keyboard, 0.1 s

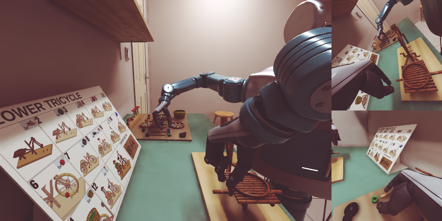R -5 271 727, 34 82 -46, -81 0 -59, 20, tips 15 22 124, 15 71 126, 6 44 74. L 112 200 251, 0 100 0, 49 0 -87, 0, tips 15 -37 124, 16 -57 125, 6 -44 75. Base. Camera 1121, 0 25 97, 100 1 0

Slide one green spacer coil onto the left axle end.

R> a2 s1 B -2 0 0.0
